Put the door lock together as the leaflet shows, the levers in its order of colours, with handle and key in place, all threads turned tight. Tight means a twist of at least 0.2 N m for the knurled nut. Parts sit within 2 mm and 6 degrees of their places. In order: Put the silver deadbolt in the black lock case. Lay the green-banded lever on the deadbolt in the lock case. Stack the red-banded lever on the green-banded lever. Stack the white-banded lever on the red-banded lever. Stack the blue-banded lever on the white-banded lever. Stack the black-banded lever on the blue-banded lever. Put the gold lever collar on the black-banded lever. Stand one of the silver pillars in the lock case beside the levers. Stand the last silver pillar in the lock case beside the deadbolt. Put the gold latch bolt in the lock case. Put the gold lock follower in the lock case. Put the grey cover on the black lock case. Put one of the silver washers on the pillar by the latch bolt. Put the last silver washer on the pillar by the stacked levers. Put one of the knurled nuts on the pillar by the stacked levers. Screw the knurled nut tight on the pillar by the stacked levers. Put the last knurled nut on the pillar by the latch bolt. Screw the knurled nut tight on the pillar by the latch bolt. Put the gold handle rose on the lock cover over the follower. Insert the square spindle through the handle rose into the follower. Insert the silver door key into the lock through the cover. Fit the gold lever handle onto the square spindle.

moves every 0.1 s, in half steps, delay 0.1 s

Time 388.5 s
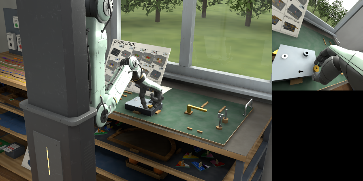C522 R520667622500600500589500545032t519530649i531580650m508582650r487550575e460637531

R500500500503440501500
R499502498501440502500
R501500497500442500500
R502500499500442500500
R500502500500440500500
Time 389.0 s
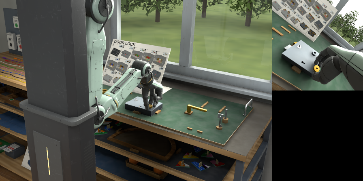C522 R520667622500600500555500583030t519532649i531580650m508581650r487548580e457637530

R500500500500436500500
R500500500501434502500
R503500501499428503500
R503500501498420501500
R500500500498414501500
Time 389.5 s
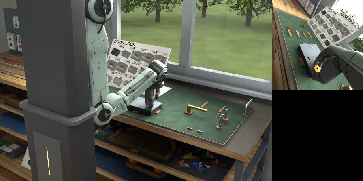C522 R520668622500600501490499600030t519532649i531580650m508581650r487548580e465637540

R500500500498410501500
R500500500498426501500
R500500500498462501500
hold
R497500499498498501500
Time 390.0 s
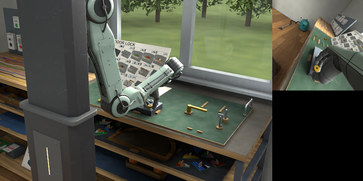C522 R520668622500600501431500572030t519532649i531580650m508581650r487548580e481635552

hold
hold
hold
hold
hold
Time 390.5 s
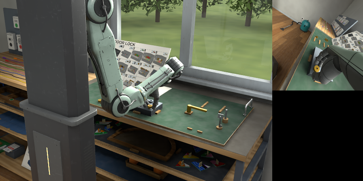C522 R520668622500600500430500571030t519532649i531580650m508581650r487548580e481635552

hold
R498500501500502500500t500503500i500497500m500497500
Rt500504500i500496500m500495500
R500500500500504500500t500504500i500495500m500495500
R500500500500508500500t500504500i500495500m500495500
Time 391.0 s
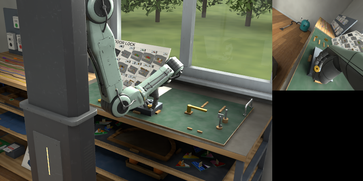C522 R520668622500600500431500572025t520534649i531578650m508578650r487548580e481635552

R500500500500516500500t500499500i500495500m500495500
R500500500500528500500i500495500m500495500
R499500498500554500500i500495500m500499500
R499500498500578500500t501507499i499498499m500498499r500500499
R499500498502584499500t501514497i498496498m500495497r500500497
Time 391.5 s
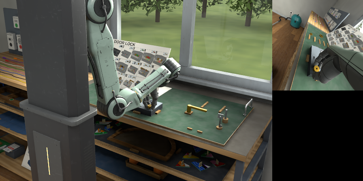C522 R520668622499600500451500587019t519534649i531571650m508572650r487548580e475636547

R500500500501580497500t502519495i498493497m499491496r500500496
R500500500501574497500
R500500500502568499500i499491497m499491496r500500497
R500498500502564499500r500500497
R500498500499562498500t501516495r500500497
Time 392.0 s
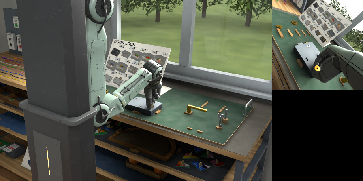C522 R520668622499600500523500597015t520538648i531571650m507572650r487548575e459637534

R500500500499560498500r500501497
R500498500502558499500r500501497
R500498500502558499500
R502498499500558500500r500501497
R502498499500560500500
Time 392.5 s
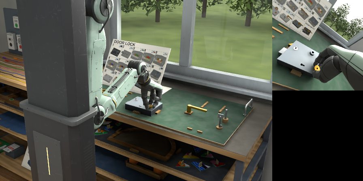C522 R520668622500600501572500569015t520538648i531571650m507572650r487549571e457637528

R500498500499562498500
R500498500497566499500t500516495r500502498
R502498499498570501500
R502498499500576500500
R502498499500582500500
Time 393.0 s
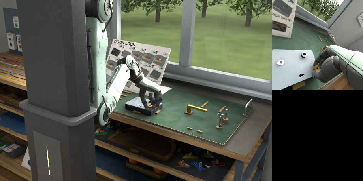C522 R520668622500600500599500515015t520538648i531571650m507572650r487552567e462637536

R500498500500560500500
R500498500498526501500
Rt500515496
Rt500511497i498494498m501494498
Ri498495498
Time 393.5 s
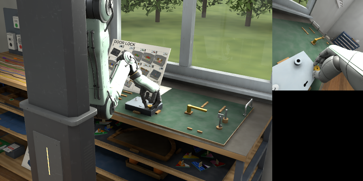C522 R520668623501600500596500472015t519538648i531571650m507572649r487552567e466637548

R499498498t500505499i499498499m500497499
R499498498500498500500t500501500i501500500m499500500
R499498498500496500500t500499500
R499498498500494500500i500501500m500501500
R499500498500492500500t500499499m500501499
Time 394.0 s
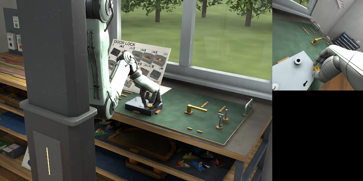C522 R520668622500600500597500474018t519536649i532573650m507574650r487552567e466637548

R500500500500486500500t500499499i499502499m500502499
R500500500500464500500t500495500i500506500m500507500r500499502
R502500499500438500500i499508500r500498506
R501500497500426500500t500497500i500506500
R499498498503428501500t500499500r500499506
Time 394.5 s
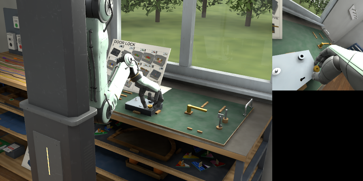C522 R520668622500600499600500503028t519532648i531579650m507580650r487551569e464637540

R500500500503432501500m501500500r500499506
R500500500502436499500i500500501r500499506
R500500500502440499500
R500500500502440499500
R500500500500442500500
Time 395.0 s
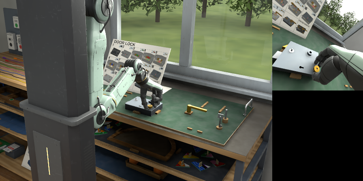C522 R520668622500600500575500566031t519531648i531581650m508581650r487549579e458637529

R500500500501442502500
R500500500501440502500
R500500500500440500500
R500500500500438500500
R502500499500436500500
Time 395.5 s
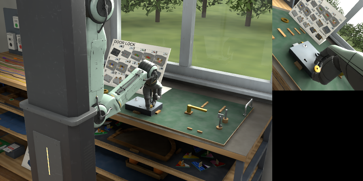C522 R519668622500600500527500596031t519531648i531581650m508581650r487549579e458637533

R502500499501430502500
R500500500499422503500
R501500502498416501500
R503500501498410501500
R502500499498416501500
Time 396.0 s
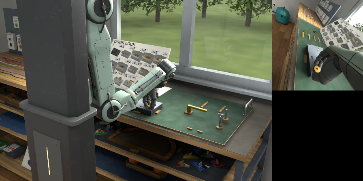C522 R520668622500600501456499590031t519531648i531581650m508581650r487549579e471637545

R500500500498450501500
R498500501498484501500
hold
hold
hold
